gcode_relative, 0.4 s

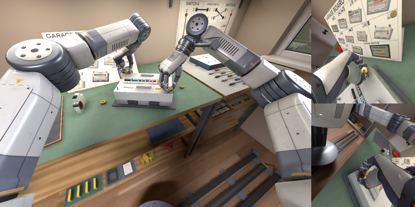R 509 -76 98, 0 0 -100, -48 88 0, 17, tips 15 28 125, 25 60 126, 6 61 125, -10 43 56, -22 41 51. L 686 136 98, 1 0 -100, -35 -94 0, 18, tips 15 -30 124, 23 -63 126, 7 -64 125, -10 -43 56, -22 -41 51. Base. Head -2 41. Camera 134 -3 338, 75 -3 -66, -4 -100 0

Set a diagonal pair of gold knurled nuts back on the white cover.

T1 G91 G1 X-0.2 Y-0.1 Z-0.2 A-0.2 B0.1 C-20.5 S2.4
T2 G91 G1 X-0.1 Y0.3 Z0.2 A0.0 B0.2 C-20.6 S3.4
